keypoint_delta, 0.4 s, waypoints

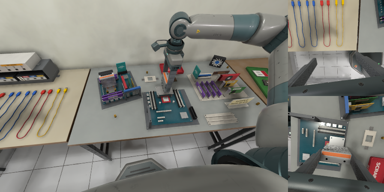R 124 407 434, -1 100 1, -10 -1 100, 87. L -555 257 190, 0 100 0, 97 0 23, 128. Base. Head -12 52. Camera 563, 0 79 62, 100 0 0

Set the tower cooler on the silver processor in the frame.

R513525472500499509501501485 L499500500 B500500500
